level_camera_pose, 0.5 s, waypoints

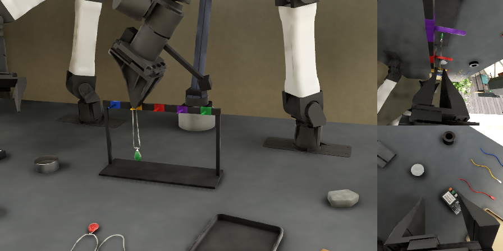R -430 290 934, 17 81 -57, -86 -15 -48, 75. L -106 251 828, -55 82 15, -36 -7 -93, 13. Camera 409, -1 34 94, 100 2 0
R392573483517581443414485452075 L473563457445582515464493407013

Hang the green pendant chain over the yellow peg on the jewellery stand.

L475560457445582516464494407013
